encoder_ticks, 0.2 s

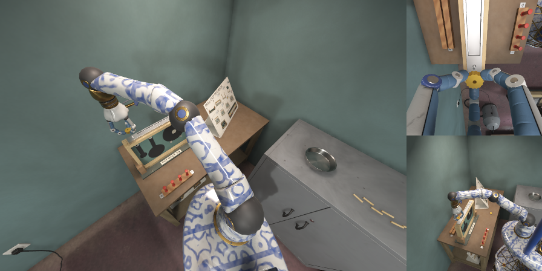R joints -17 59 69 48 -54 97 -115, 505 387 352, 0 0 -100, -100 4 0, 23, tips 0 -19 145, 18 10 146, -17 10 146. Torso joints 577. Base. Camera 14 135 835, 61 -14 -78, -22 -97 0
1851,2714,2839,2596,1438,3156,735,23,0,-19,145,18,10,146,-17,10,146,577,0,0,2048

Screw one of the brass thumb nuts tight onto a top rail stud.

1844,2716,2835,2587,1433,3157,725,9,0,-9,141,3,2,139,-1,2,138,577,0,0,2048
